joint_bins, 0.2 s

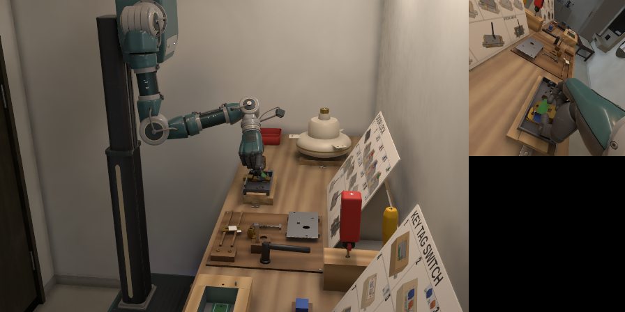R joints 2 6 -16 102 -35 -102 102, 447 -215 51, 19 -4 -98, 0 -100 4, 12, tips 17 28 107, 18 65 107, 6 45 63, -10 43 56, -21 41 51. Torso joints 891. Base. Camera 612 -1783 693, -15 93 -35, 99 15 -2

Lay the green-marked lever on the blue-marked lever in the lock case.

128 127 127 125 127 130 130 0 128 128 128 128 128 128 128 128 128 128 128 128 128 128 128 128 128 128 128
